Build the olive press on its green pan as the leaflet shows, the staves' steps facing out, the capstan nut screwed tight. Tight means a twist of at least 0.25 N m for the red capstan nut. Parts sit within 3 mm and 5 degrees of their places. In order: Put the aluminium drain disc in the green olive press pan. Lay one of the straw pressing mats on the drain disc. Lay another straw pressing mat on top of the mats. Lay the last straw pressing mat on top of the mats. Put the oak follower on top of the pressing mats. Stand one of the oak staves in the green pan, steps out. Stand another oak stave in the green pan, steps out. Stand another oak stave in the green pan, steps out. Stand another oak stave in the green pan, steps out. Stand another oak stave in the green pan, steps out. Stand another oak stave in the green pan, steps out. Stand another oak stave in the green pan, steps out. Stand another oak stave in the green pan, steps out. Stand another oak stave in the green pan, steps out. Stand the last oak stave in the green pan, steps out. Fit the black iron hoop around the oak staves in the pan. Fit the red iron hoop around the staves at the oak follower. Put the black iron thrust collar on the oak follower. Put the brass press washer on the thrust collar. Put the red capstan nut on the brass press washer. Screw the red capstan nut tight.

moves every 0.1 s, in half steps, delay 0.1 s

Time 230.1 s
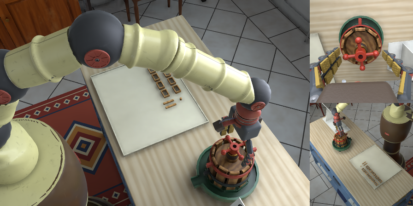C554 R550733376499600500532500405110e462606370

hold
hold
R497498502500494500500
R495498503500488500474
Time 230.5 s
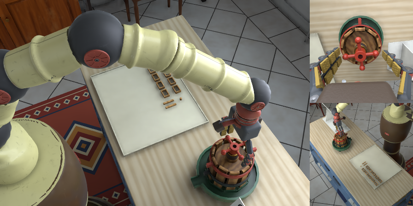C554 R549733375499600500532500405110e462606370

R492498503499488498500
R494496502499490498500
hold
hold
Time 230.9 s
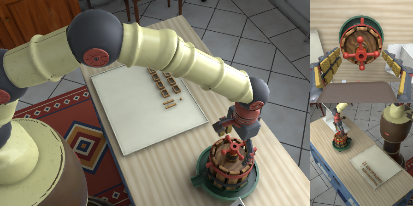C554 R549733376500600499540500408103e461605370

hold
hold
hold
hold
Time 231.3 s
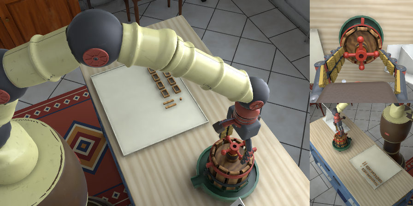C554 R549733376499600499540500408094e461605370

R496500501500544500500
R496500501500588500500
R496500501500608500500
R496500501500610500500
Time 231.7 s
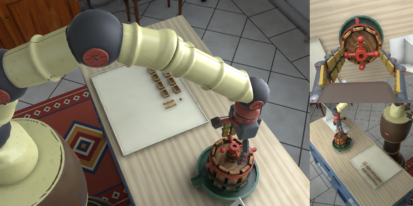C554 R549733376499600500501500400093e461605370

R497500502500610500500
R497500502499610498500
R497500502497610499500
R498500501498610501500
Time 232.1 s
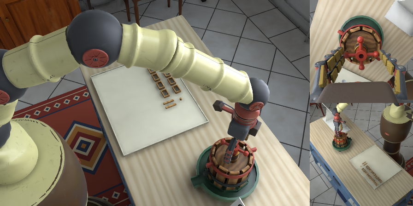C554 R549733376500600500430500429093e461605370

R498500501498610501500
R498500501498610501500
R498500501498610501500
R498500501498606501500
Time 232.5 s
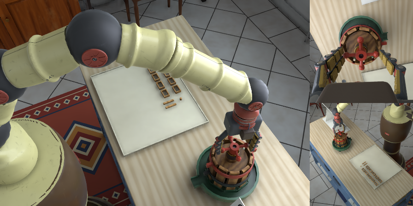C554 R549733376500600500401500510093e461605370

R498498501498590501500
R498498501500572500500
R498498501500562500500
R498498501500558500500
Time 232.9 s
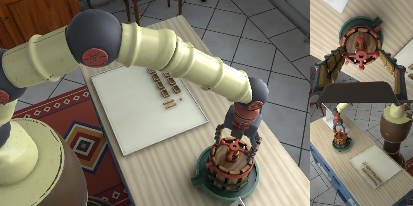C554 R549733376500600500421500562093e461605370

R498498501500538500500
hold
hold
R498498501500506500500
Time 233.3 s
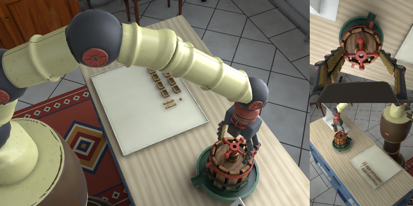C554 R549733376500600500431500573093e461605371

hold
hold
R497498499500504500538
hold
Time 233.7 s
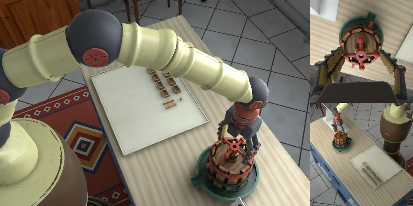C554 R549733376499600499432500573093e461605371

hold
hold
hold
hold
hold
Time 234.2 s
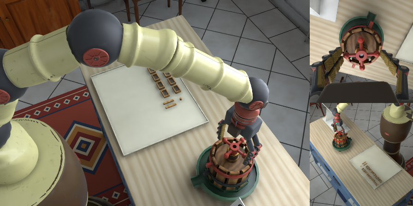C554 R549733376499600499433500574108e461605370

hold
hold
hold
R498496501
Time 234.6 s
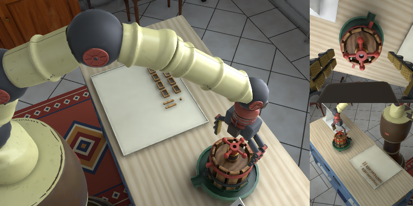C554 R549733376499600499433500574132e461605370

R498484501
R497468499
R496442501
R496424501
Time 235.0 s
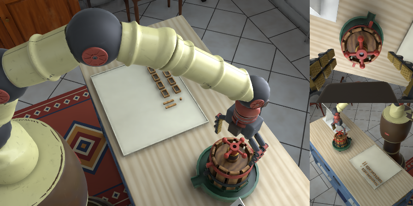C554 R549730376499600499433500574132e459602370

R497410502
R496410501501500502500
R496420501
R497434499
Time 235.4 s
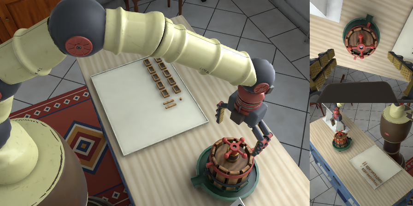C554 R549710376500600500433500574132e454595370

R498454501
R498470501
R496484501
hold
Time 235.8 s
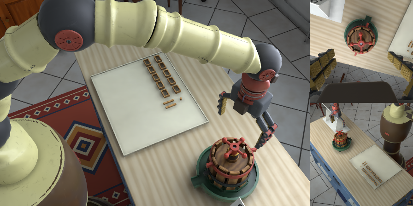C554 R549703376499600500433500574132e452593370

hold
hold
hold
hold
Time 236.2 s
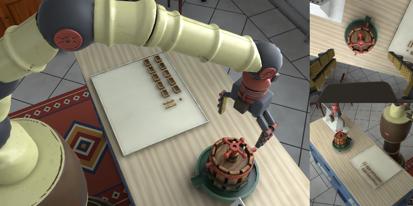C554 R549703376499600500433499574131e452593370

hold
R496496501
hold
hold
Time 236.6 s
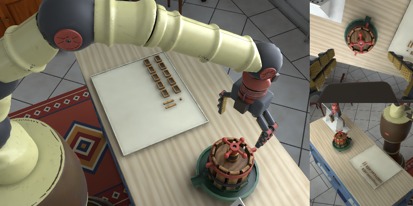C554 R549703376499600500433499574132e452593369

R496498501
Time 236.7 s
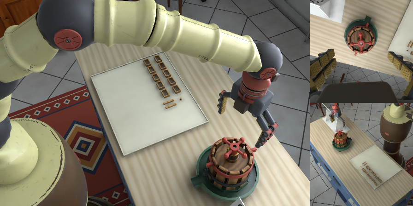C554 R549703376499600500433499574131e452593369

done
